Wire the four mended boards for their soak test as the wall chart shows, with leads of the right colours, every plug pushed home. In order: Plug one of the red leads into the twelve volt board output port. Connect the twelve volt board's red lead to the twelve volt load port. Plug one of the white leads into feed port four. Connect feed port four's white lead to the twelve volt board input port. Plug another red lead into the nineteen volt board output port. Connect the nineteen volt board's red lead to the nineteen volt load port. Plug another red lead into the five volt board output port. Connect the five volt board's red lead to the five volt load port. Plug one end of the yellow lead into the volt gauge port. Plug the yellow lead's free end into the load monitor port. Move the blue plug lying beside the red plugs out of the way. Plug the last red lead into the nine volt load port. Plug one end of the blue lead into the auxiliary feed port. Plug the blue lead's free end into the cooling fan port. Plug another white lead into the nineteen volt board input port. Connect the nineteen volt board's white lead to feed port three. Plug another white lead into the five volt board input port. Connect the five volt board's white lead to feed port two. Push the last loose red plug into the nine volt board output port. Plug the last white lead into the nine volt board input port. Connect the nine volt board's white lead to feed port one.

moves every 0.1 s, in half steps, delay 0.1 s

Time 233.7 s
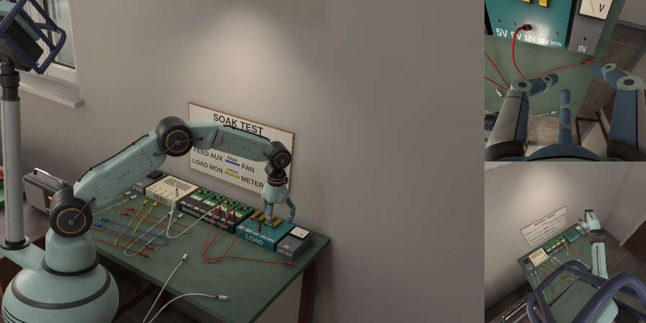C527 R535748617500600500555500417047t500479647i546527647m483510647e454660595

R535578459497524499500
R514594481499518498500
R502590495499510498500
R500570500
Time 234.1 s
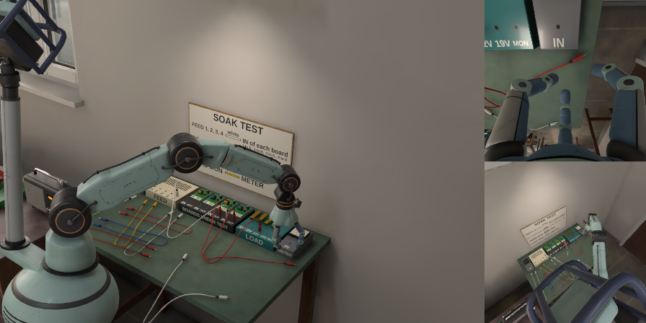C527 R541766609500600500540500409047t500479647i546527647m483510647e462671591

R501538502
hold
hold
hold
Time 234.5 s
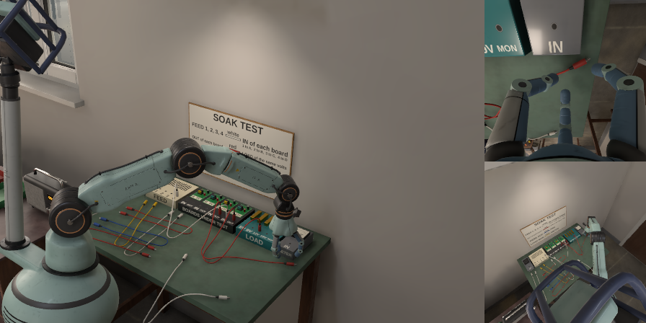C527 R542773609500600499540499408047t500479647i546527647m483510647e464676592

R501520502501500502500
R502540504502502504500
R501540502
R500526500
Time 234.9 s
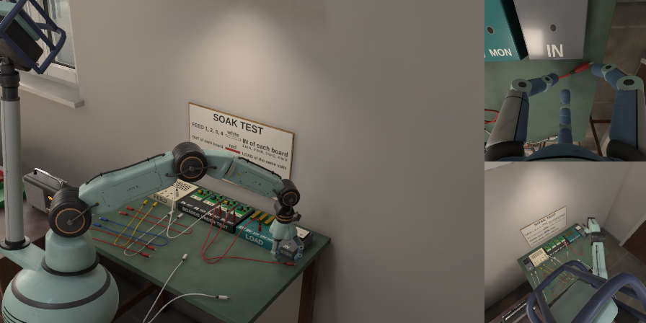C527 R542778609498600500539501408047t500479647i546527647m483510647e465679592

R500516500
R503510501
R504508500
R504508498
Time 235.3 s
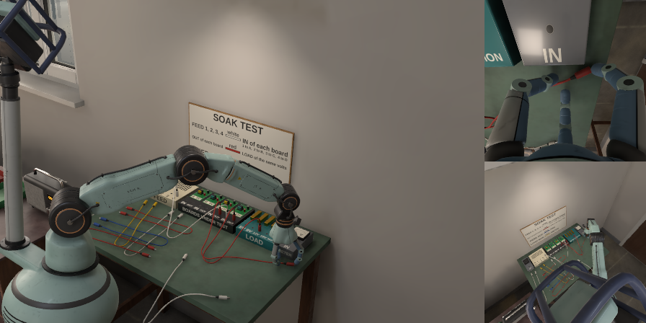C527 R542781609499600500539501408047t500479647i546527647m483510647e466682592

R502506499i501501500
Ri501501499
hold
Ri500501499
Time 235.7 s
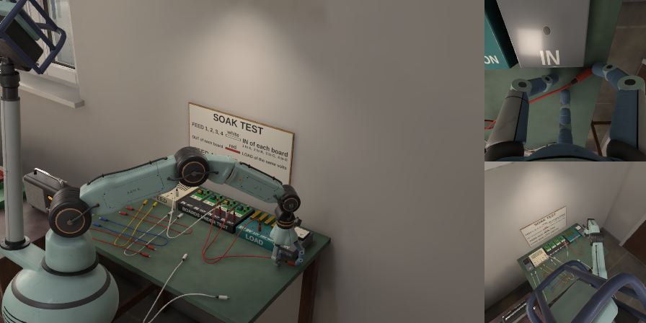C527 R542782609499600500539501408048t500479647i548527646m483510647e466683592

Ri499501500
Rt500510501m506496501
Rt500511500i498500501m507496500
Rt500512498i498498502m508495499
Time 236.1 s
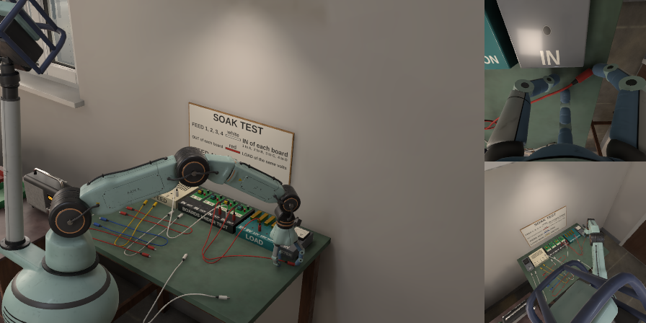C527 R542782609499600500539501408042t500484648i547528646m485508648e466683592

Rt500507498i498497502m508496498
Ri499497502
Ri499497501m503498499
Ri499498500
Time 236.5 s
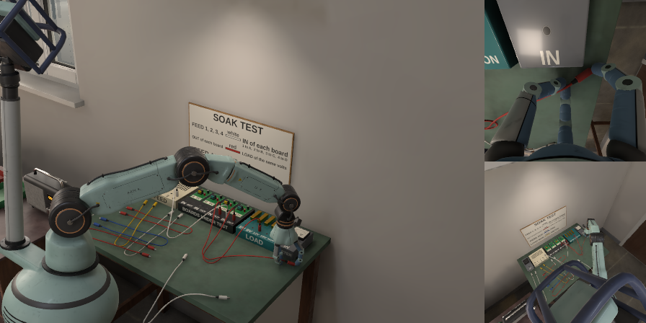C527 R543782609499600500539501408031t500493646i547526648m493504646e466683592

Ri498499498
Ri500502497
Ri501503497
Ri500503498
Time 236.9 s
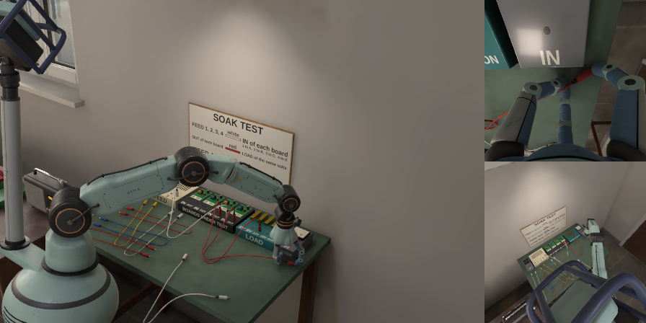C527 R542782609499600500539501408031t500493646i547527646m493504646e466683592

hold
Ri499499501
R500500500503500497500i500498502
R499498498512500486500
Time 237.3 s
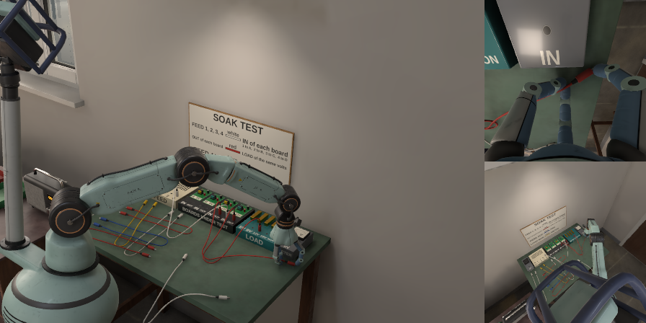C527 R542782609499600500539501408031t500493646i547529645m493504646e466683592

R497496497518500475500
R494494496516498467500
R493496499511498465500
R494496501506498463500
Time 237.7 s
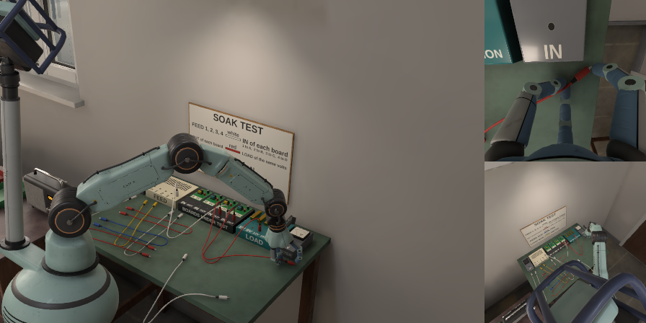C527 R542782609519598511541503409031t500493646i547527646m493504646e462671590

R496496500501498462500
R496496500497500462500
R494498501493502464500
R494498502491504463500
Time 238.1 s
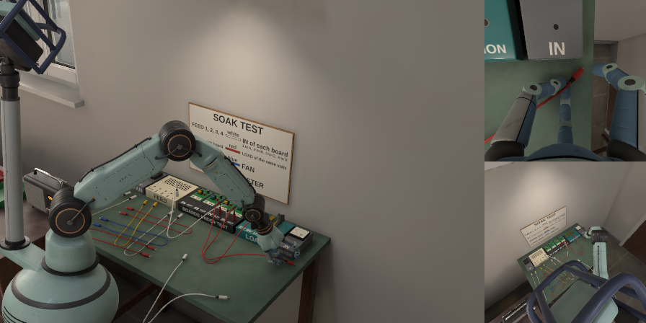C527 R542781609545589511540491409031t500493646i547527647m493504646e456662591

R494500502487506464500
R494502502485508465500
R494504501484510468500
R494502502486510467500
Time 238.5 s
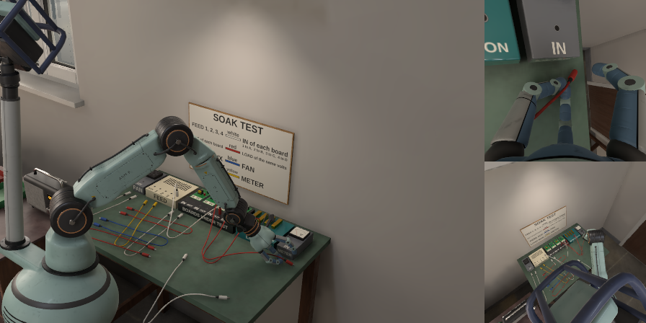C527 R541780609567574501531473409031t500493646i547527647m493504646e453661597

R497502503489510474500
hold
R500500500498502496500
hold
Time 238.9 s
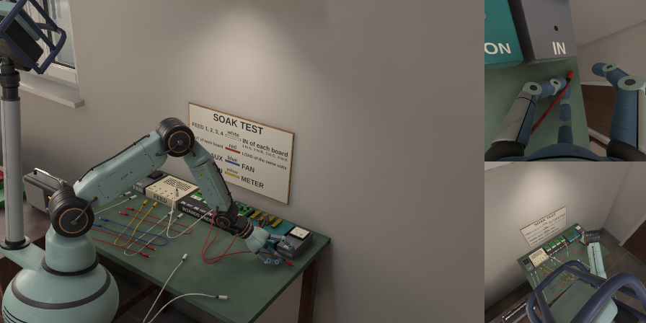C527 R541780609576564492522463410031t500493646i547527647m493504646e453664603

hold
R500500500
hold
R500500500499500498500
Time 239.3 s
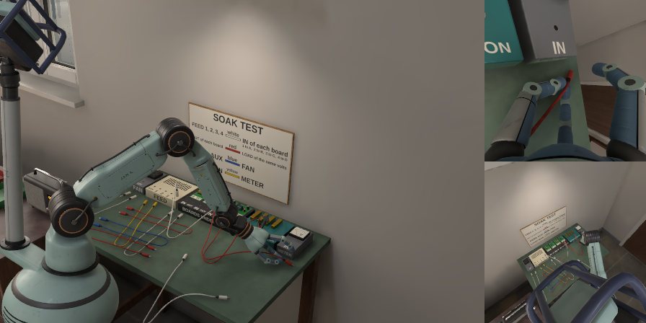C527 R541780609577564492522463410031t500493646i547527647m493504646e453664603

R499500503496502495500
hold
R500500500499500498500
hold
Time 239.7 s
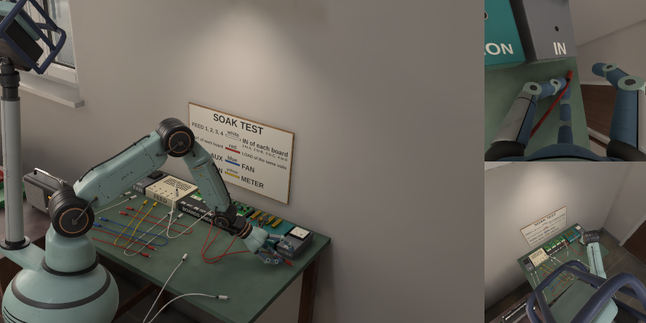C527 R541780610578562490520461410031t500493646i547527647m493504646e453665604

hold
hold
Ri493496500
Ri489494501
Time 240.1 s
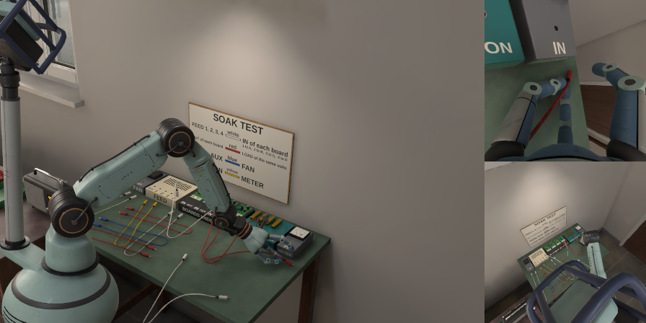C527 R541780609578562491520461410031t500493646i547527647m493504646e453665604

Ri494497503
Ri494497503
Ri494497503
Ri492495502
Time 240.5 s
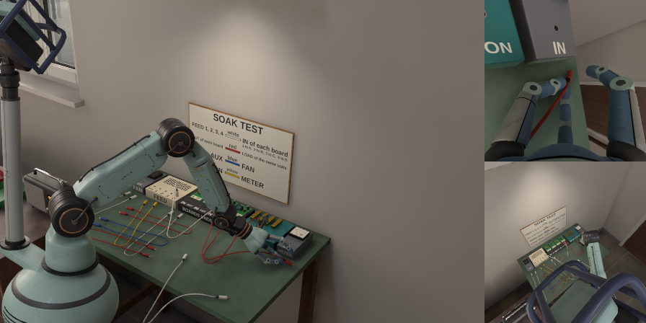C527 R541780609578562491520461410024t500493646i538522649m493504646e453665604

Ri491494501
Ri489494500
Ri489494499
Ri488494498
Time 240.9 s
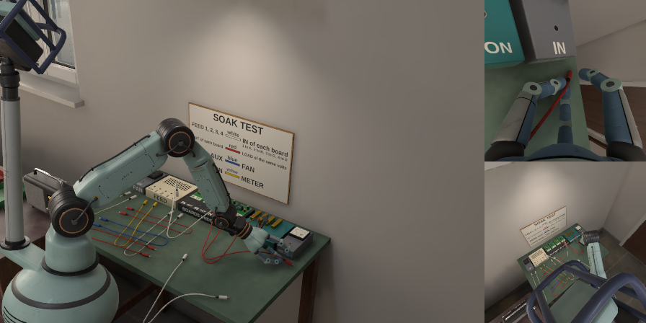C527 R541780609578562491520461410015t500493646i527516651m493504646e453665604

Ri489493498
Ri489493497
Ri489494497
Ri490494497
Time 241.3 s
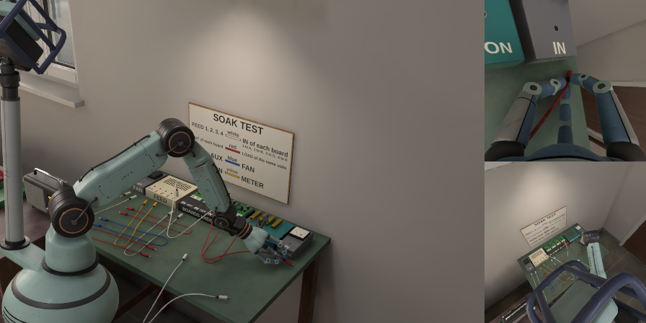C527 R541780609578562491520461410005t500493646i514508648m493504646e453665604

R500496500
Ri492495496
R500492500i488493494
R502468499501494508500i487493492
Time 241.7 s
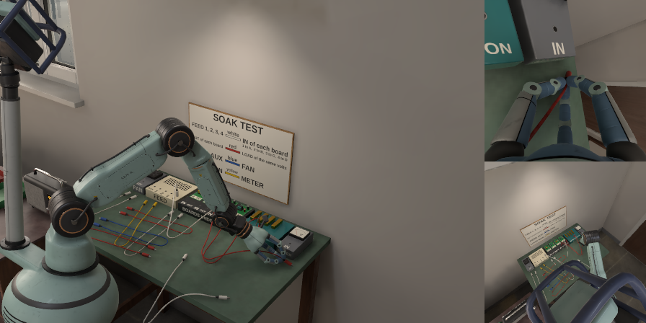C527 R541780609578562491520461410002t500492646i509505647m492503646e453664604

R501442497504486515500i486493491m503500499
R500424496504480520500i486493491m506501498
R502414495503474523500t500503499m509502497
R503412497501472523500m511502496
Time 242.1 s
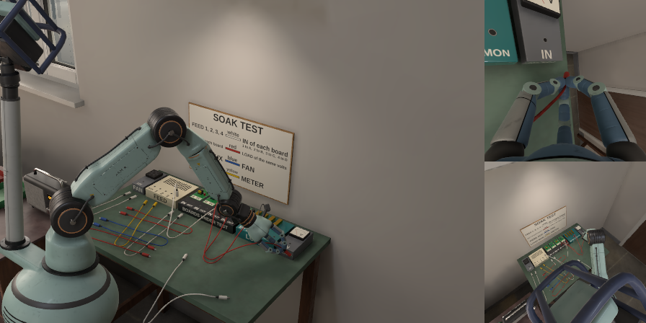C527 R541766609571570501535466413001t500492646i508504647m492502646e448654598

R503414501499470522500m514503495
R498420512496468521500t500502499m516503494
R493432520493468520500
R490450533491468519500
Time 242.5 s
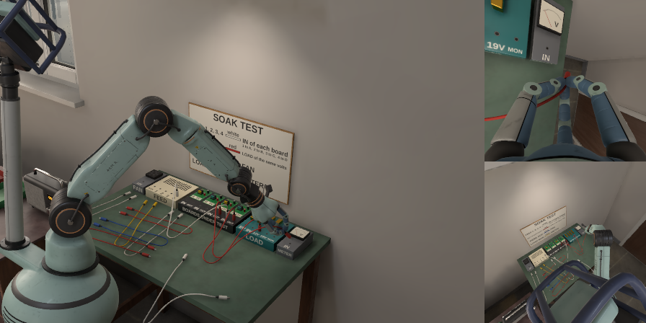C527 R540749611557581515559472424001t500492647i508505647m492503646e440642590

R485468546491468519500
R483484551489468520500
R485492550489470520500
R484498548488470518500
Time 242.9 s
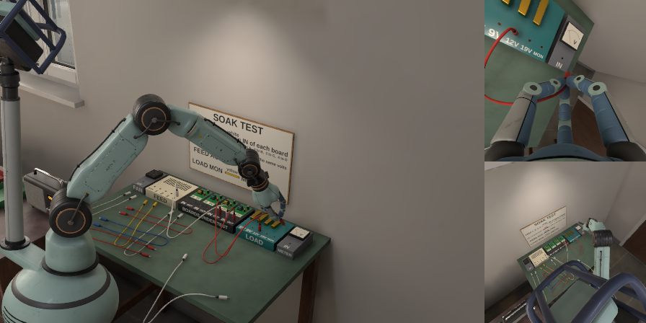C527 R536743621540589519579477443001t500492647i508505647m493503646e439641590

R482500549488470518500
R483504551486472519500
R485510550486472517500
R486522543484472518500
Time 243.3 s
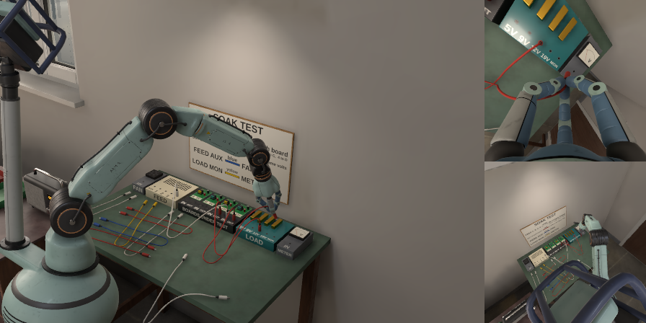C527 R532743632523596517592484464001t500492647i508505647m493503646e442646595

R488532538482474519500
R493542529480476519500
R497550519480478519500
R500558511485484515500
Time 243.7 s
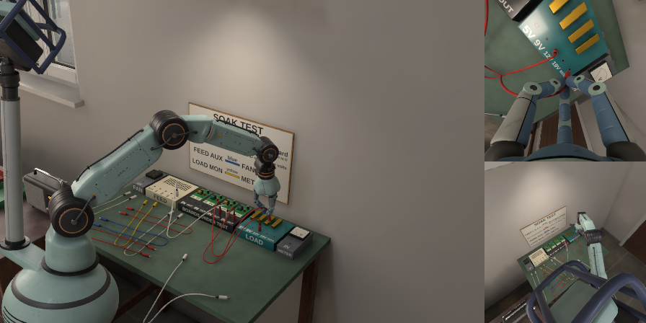C527 R529751639506600506599495484001t500492647i508505647m493503646e449658602

R500556504491490508500
R498536501495496504500
R500512500
hold
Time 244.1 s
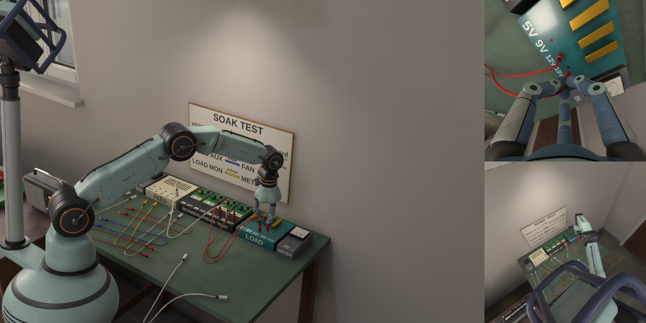C527 R529761639500600500600500491001t500492647i508505647m493503646e455669605

hold
R496504506i496498497m503500498
R492508512i493496496m504500498
R494506511i490495494m506501497
Ri487493492m508501496
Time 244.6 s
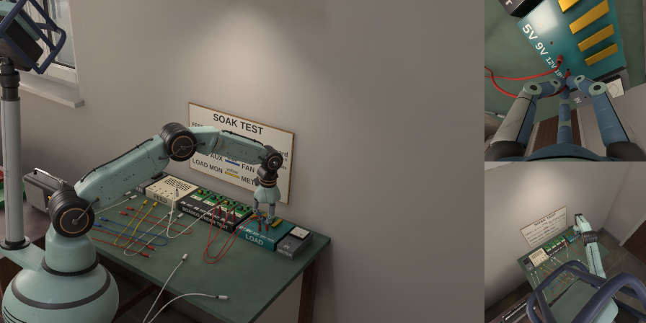C527 R528761641500600500600500491001t500492646i509505647m492503646e454669606

Ri486492491m510501495
R501500497m512501494
Rm514501494
R500500500t500503499m516501494
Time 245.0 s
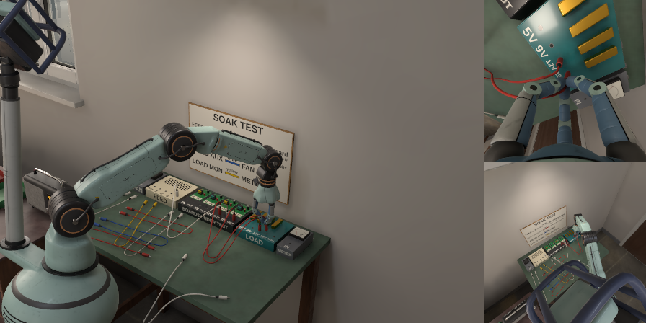C527 R528762641500600500600500491001t500492646i508505647m492503646e454670606

R499504498t500504498m516502494
R502510495t500503499i487491492m517502494
R502512495t500503498i487492491m517503492
R501510497m518503492
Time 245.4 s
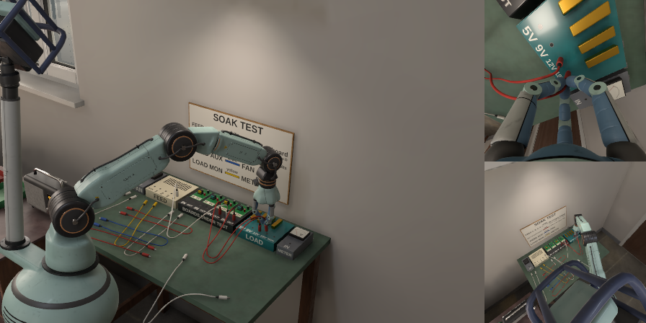C527 R528763641500600500600500491001t500492646i509505647m493503646e455670606

Rt500502499i486493492m516503492
R500504500t500503499i486494492
Rt500504498i485495492m515504493
R504504500t500505498m514504493
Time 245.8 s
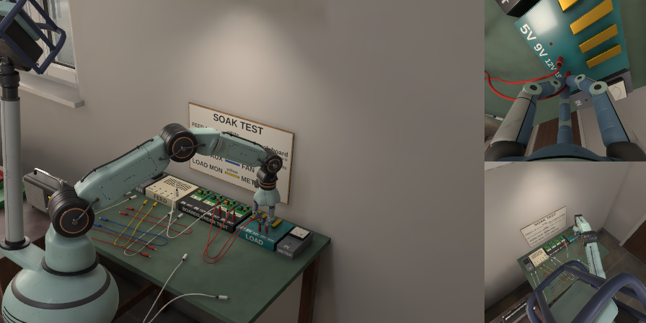C527 R529764640500600500600500491000t500493646i510505647m494503646e455670606

R507504501t500505497i485495492
R508504503t500506497i485495492
R508504503
hold
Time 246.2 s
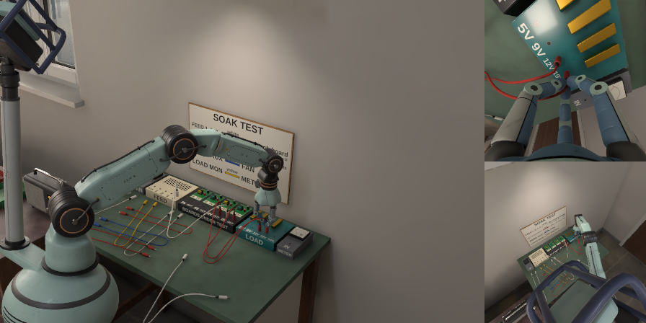C527 R530764641500600500600500491000t500494646i509506647m494504646e456672606

hold
hold
R500506500
R500510500
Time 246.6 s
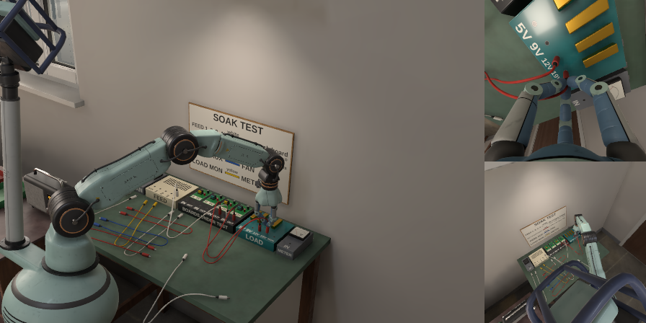C527 R530764641500600500600500491000t500495646i509506647m494505646e456672606

R500514500
R501516502
R501516502
R500516500t500498500i494495498m501498500
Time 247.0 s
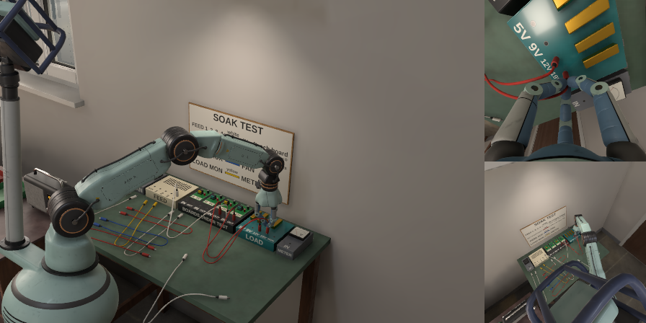C527 R530765641500600500600500491000t500495645i509507646m494505645e456673606

R500516500t500497501i493493498m502496500
R500518500t500497501i494492499m503495500
R500518500i494493498m505496499
Rt500504499i491495497m507499498
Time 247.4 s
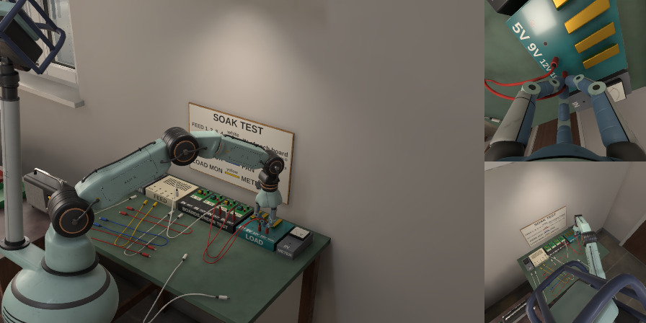C527 R530766641500600500600500491002t500490647i509502647m493500646e456673607

R500514500t500508497i488496495m509503497
R498516501
R498518501
R500520500
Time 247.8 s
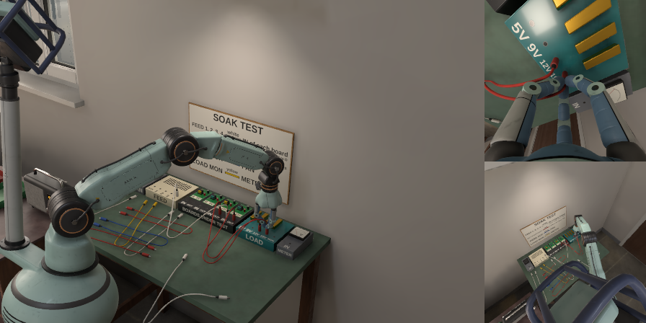C527 R530766641501600500600499491001t500491647i508503647m492501646e456674607

hold
hold
R500504500t500505497i495500496m504504498
R500492500t500508496i494501496m506506497
R500492500t500510494i492501495m508507496
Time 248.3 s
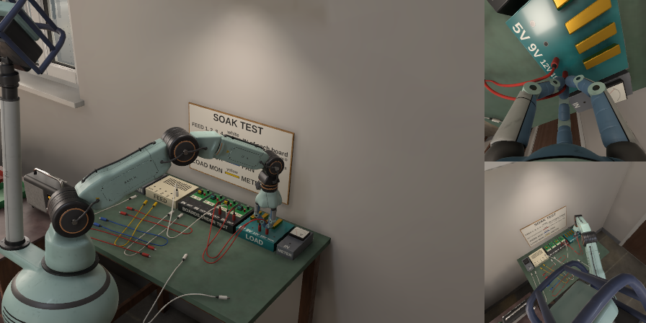C527 R530766641500600500600500491001t500492646i509505647m492502646e456673607

Rt500510494i489498494m509505496
Rt500504498i494496497m505500498
Rt500499501i496495498m503497499
Rt500498501
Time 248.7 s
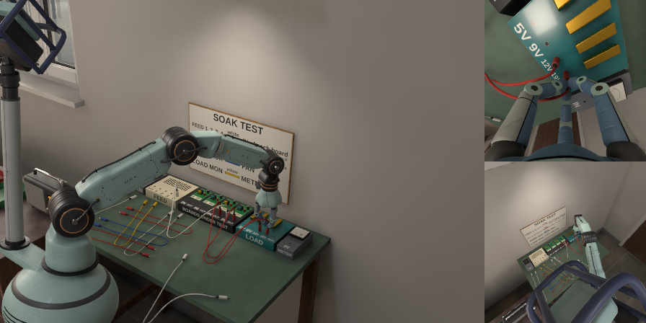C527 R530765641500600500600500491002t500496644i509508647m492506646e456673606

Ri496495498m503497499
hold
hold
hold
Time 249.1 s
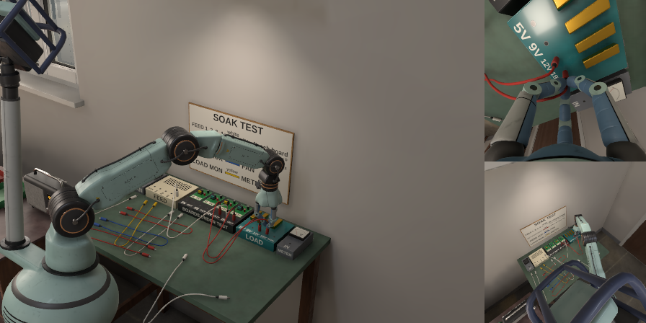C527 R530765641500600500600500491001t500494645i509506647m492504647e456673606

Rt500489501i507503500m494504500
hold
Rt500488501i507504500m494504500
Ri508504500m495503500
Ri508505500
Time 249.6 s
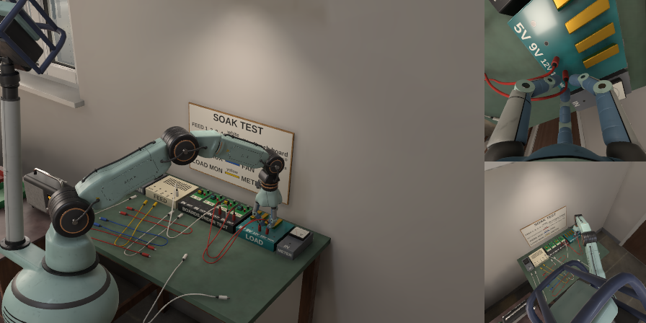C527 R530765641500600500600500491017t500482646i515508647m487507647e456673606

Ri509505501
Ri510506501
Ri511506501
Ri510506500
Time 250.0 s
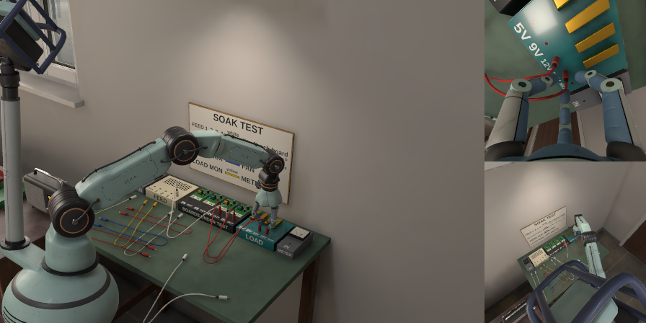C527 R530765641500600500600500491029t500479647i525514648m484509646e456673606

Ri510506500
Ri511506499
Ri511506499
R501496502i510506499
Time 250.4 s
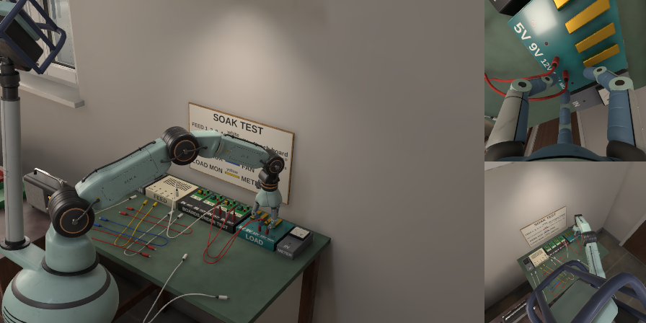C527 R530765641500600500600500491039t500479647i537521648m484509646e456673606

R507478510500498500500
R515456520
R516436522500498500500
R511426515500498500500
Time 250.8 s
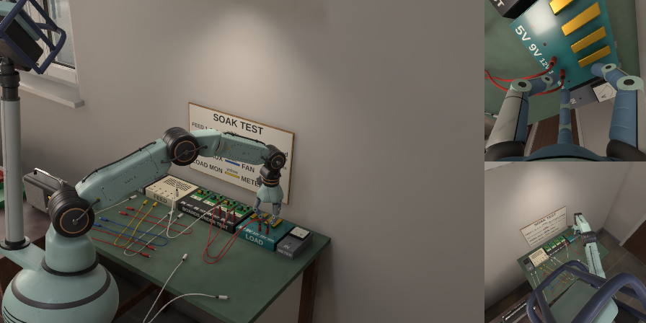C527 R532760643500600500600500492046t500479647i546527647m484509646e456674607

R500420500
R489426485
R483440475501502502500
R482458473501504502500
